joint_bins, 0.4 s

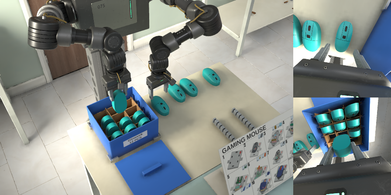R joints 116 20 -113 116 -67 16 0, 463 -141 1057, 0 0 -100, 8 -100 0, 54. L joints 94 10 -112 116 -68 -5 21, 409 82 911, -1 0 -100, 12 -99 0, 75. Torso joints 783. Base. Camera 1392 -441 2078, -62 29 -73, 44 90 -2

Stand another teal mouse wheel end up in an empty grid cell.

107 126 121 125 134 108 126 103 117 126 119 120 135 117 120 173 127 128 128 128
